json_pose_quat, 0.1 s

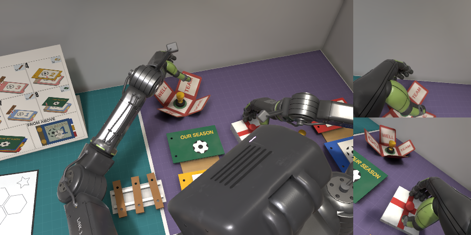R 388 -312 49, 1 16 -99, 100 -7 0, 49, tips 15 15 124, 21 78 126, 4 79 125, -13 80 122, -27 82 109. L 602 -162 170, 5 -74 -67, -100 -6 0, 81, tips 15 1 124, 21 -94 125, 4 -95 125, -12 -95 121, -28 -95 107. Base. Camera -56 161 885, 55 -26 -80, -43 -90 0
{"right": {"position": [0.388, -0.312, 0.049], "rotation": [0.055, -0.730, -0.679, -0.061], "gripper": 0.049, "thumb": [0.015, 0.015, 0.124], "index": [0.021, 0.078, 0.126], "middle": [0.004, 0.079, 0.125], "ring": [-0.013, 0.080, 0.122], "little": [-0.027, 0.082, 0.109]}, "left": {"position": [0.602, -0.162, 0.170], "rotation": [0.278, 0.664, -0.627, 0.297], "gripper": 0.081, "thumb": [0.015, 0.001, 0.124], "index": [0.021, -0.094, 0.125], "middle": [0.004, -0.095, 0.125], "ring": [-0.012, -0.095, 0.121], "little": [-0.028, -0.095, 0.107]}, "base": [0.000, 0.000, 0.000]}

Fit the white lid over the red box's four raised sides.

{"right": {"position": [0.388, -0.313, 0.046], "rotation": [0.055, -0.730, -0.678, -0.061], "thumb": [0.015, 0.014, 0.124], "middle": [0.004, 0.078, 0.125], "ring": [-0.013, 0.080, 0.121], "little": [-0.027, 0.081, 0.109]}, "left": {"index": [0.021, -0.095, 0.126], "little": [-0.028, -0.096, 0.107]}}
